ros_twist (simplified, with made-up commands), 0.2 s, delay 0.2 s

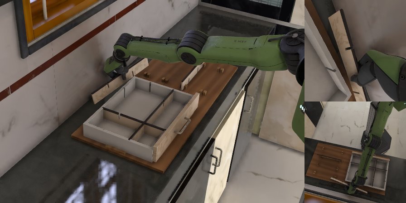R 439 -729 70, -52 -29 -81, 79 -53 -32, 0, tips 16 40 124, 19 56 125, 5 53 124, -13 49 121. Base. Camera 787 744 1017, -25 -78 -57, -96 27 5

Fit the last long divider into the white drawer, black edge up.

twist: {linear: {x: 0.002, y: 0.001, z: 0.101}, angular: {x: 0.00, y: 0.00, z: 0.00}}
gripper: {position: 0.000}
thumb: {thumb_x: 0.000, thumb_y: 0.000, thumb_z: 0.000}
index: {index_x: 0.000, index_y: 0.000, index_z: 0.000}
middle: {middle_x: 0.000, middle_y: 0.000, middle_z: 0.000}
ring: {ring_x: 0.000, ring_y: 0.000, ring_z: 0.000}
cmd_vel: {linear: {x: 0.000, y: 0.000}, angular: {z: 0.00}}
